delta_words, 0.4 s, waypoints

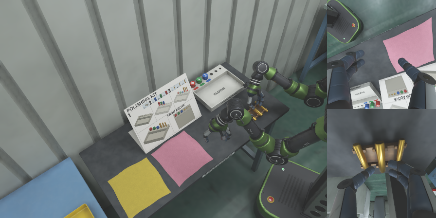R 440 1391 1087, 21 94 -28, 80 0 60, 30, tips 0 -24 145, 12 23 147, -12 23 147. L 165 1260 786, 0 100 0, -99 0 -13, 76, tips 0 47 146, 12 -46 147, -12 -46 147. Base. Camera 2321, -6 78 62, 100 8 0

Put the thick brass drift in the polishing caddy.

R down 36 away 1 tipaway 0 close 1t500500500i500500500m500500500 L right 0 open 1t500500500i500500500m500500500 B500500500
